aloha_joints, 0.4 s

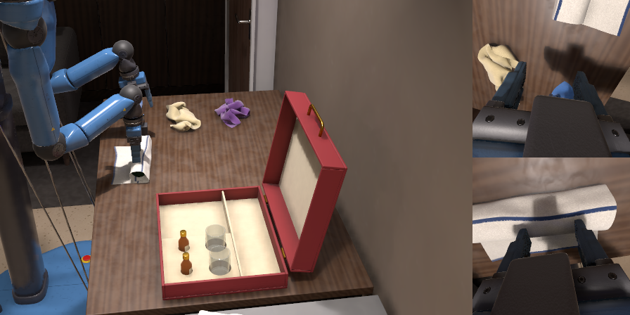R joints -40 -4 110 0 -105 40, 334 -5 67, 1 0 -100, -1 -100 0, 66. L joints 0 -17 135 0 -106 -90, 352 214 143, 20 0 -98, -98 1 -20, 70. Torso joints 740. Base. Camera 432 -1816 1172, 12 84 -53, 99 -13 1
[-0.008, -0.296, 2.354, -0.001, -1.855, -1.576, 0.75, -0.692, -0.066, 1.913, -0.004, -1.839, 0.703, 0.70, 0.740, 0.000, 0.000, 0.000]

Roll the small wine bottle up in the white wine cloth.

[-0.009, -0.294, 2.353, -0.002, -1.857, -1.576, 0.75, -0.718, -0.099, 1.934, 0.002, -1.833, 0.729, 0.70, 0.739, 0.000, 0.000, 0.000]
